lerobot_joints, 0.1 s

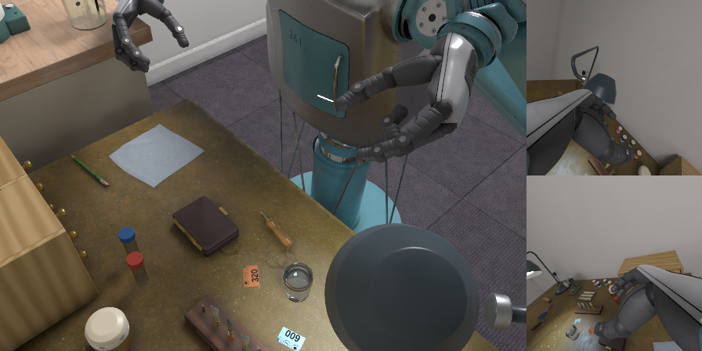R joints 68 42 -35 133 64 -67 95, 474 -38 305, -7 87 -48, 100 5 -6, 62, tips 15 8 124, 21 85 126, 4 85 125. L joints 36 71 28 140 63 -94 120, 472 369 401, 75 -50 -43, -51 -86 9, 39, tips 15 -9 124, 15 -82 125, 6 -44 74. Torso joints 194. Camera 782 586 714, -44 -53 -72, -76 65 -1
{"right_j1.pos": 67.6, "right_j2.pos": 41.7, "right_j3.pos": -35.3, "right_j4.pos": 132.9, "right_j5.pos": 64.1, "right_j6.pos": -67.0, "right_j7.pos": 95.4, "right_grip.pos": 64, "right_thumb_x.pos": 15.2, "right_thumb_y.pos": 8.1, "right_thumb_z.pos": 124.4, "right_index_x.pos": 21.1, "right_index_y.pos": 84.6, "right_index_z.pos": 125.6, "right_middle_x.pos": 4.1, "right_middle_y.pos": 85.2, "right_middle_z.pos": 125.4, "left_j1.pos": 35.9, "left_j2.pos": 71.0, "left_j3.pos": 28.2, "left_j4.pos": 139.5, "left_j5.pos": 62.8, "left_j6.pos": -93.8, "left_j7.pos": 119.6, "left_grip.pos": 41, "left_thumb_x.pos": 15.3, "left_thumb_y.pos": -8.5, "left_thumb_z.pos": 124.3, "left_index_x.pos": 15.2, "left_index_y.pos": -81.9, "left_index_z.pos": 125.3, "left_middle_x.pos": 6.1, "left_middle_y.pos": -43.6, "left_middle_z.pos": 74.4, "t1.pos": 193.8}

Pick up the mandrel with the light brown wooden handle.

{"right_j1.pos": 69.0, "right_j2.pos": 39.0, "right_j3.pos": -39.6, "right_j4.pos": 134.0, "right_j5.pos": 58.7, "right_j6.pos": -70.8, "right_j7.pos": 97.7, "right_grip.pos": 43, "right_thumb_x.pos": 15.2, "right_thumb_y.pos": 19.1, "right_thumb_z.pos": 124.4, "right_index_x.pos": 21.1, "right_index_y.pos": 73.6, "right_index_z.pos": 125.6, "right_middle_x.pos": 4.1, "right_middle_y.pos": 73.3, "right_middle_z.pos": 125.4, "left_j1.pos": 31.1, "left_j2.pos": 65.6, "left_j3.pos": 28.4, "left_j4.pos": 137.4, "left_j5.pos": 61.3, "left_j6.pos": -89.0, "left_j7.pos": 106.1, "left_grip.pos": 24, "left_thumb_x.pos": 15.3, "left_thumb_y.pos": -20.5, "left_thumb_z.pos": 124.3, "left_index_x.pos": 15.2, "left_index_y.pos": -69.9, "left_index_z.pos": 125.3, "left_middle_x.pos": 6.2, "left_middle_y.pos": -43.6, "left_middle_z.pos": 74.3, "t1.pos": 193.8}
